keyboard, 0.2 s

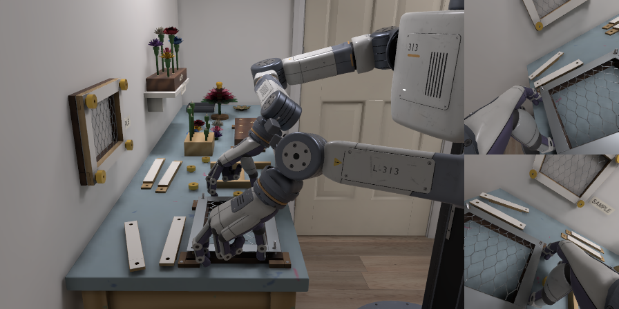R 3 375 817, 0 99 -15, -99 1 10, 80, tips 13 -1 124, 23 93 125, 6 93 125, -10 40 64, -21 39 59. L 0 375 573, 0 99 16, 100 -1 8, 80, tips 13 1 125, 23 -94 125, 6 -94 125, -10 -40 65, -22 -39 59. Base. Camera 399, 0 32 95, 100 0 0

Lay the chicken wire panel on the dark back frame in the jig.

R> x1
